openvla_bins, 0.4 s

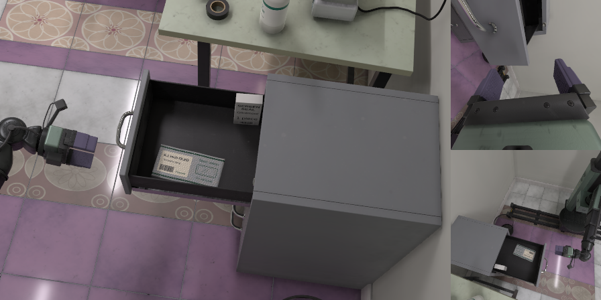R -332 6 1414, 95 24 21, 29 -39 -87, 94. Camera 2008, 4 -43 -90

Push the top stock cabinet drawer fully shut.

127 142 157 128 128 128 255
